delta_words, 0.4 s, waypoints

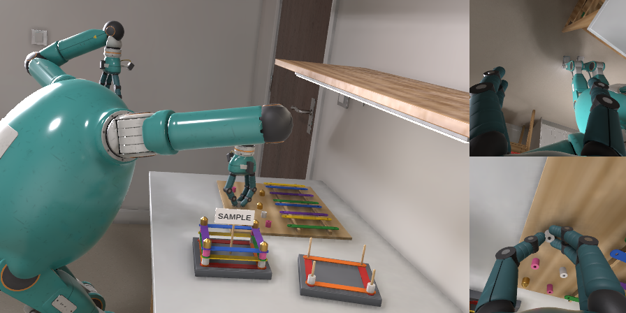R 66 509 1445, -1 100 0, 83 0 56, 5, tips 0 -12 145, 12 10 147, -12 11 146. L -416 301 1816, 0 100 -1, 57 -1 -82, 126, tips 0 75 145, 12 -74 147, -12 -74 147. Base. Camera 537, 3 25 97, 99 -11 0

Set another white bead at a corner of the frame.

R right 2 up 21 near 3 close 5t500508497i500493498m500494498 L right 0
